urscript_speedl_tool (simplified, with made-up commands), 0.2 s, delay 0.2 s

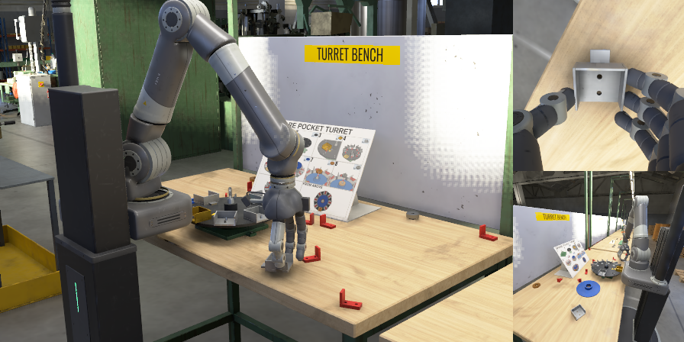R 52 546 1399, 0 100 0, 31 0 95, 55, tips 0 -39 175, 30 39 178, 0 39 178, -30 34 177. Base. Camera 1450, -1 23 97, 100 3 0

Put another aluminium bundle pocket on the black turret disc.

speedl(in_tool([0.022, 0.090, -0.191, 0.03, 0.02, -0.49]), a=5)
rq_move(187)
set_thumb([0.000, 0.000, 0.000])
set_index([0.000, 0.000, 0.000])
set_middle([0.000, 0.000, 0.000])
set_ring([0.000, 0.000, 0.000])
set_base([0.000, 0.000, 0.00])
